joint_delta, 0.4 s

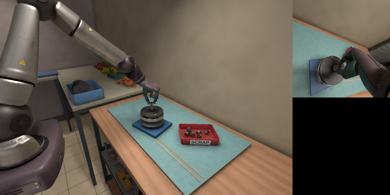R joints -49 33 -30 101 -22 22 61, 569 180 164, 0 0 -100, 96 -26 0, 5, tips 15 33 124, 16 60 125, 7 45 63, -10 43 55, -22 41 51. Torso joints 644. Base. Camera 273 -457 502, 35 84 -41, 92 -40 -3

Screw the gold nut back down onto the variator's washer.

R499511498502500488506495t502516495i503484495m500499500r500499500l500500500 B500500500
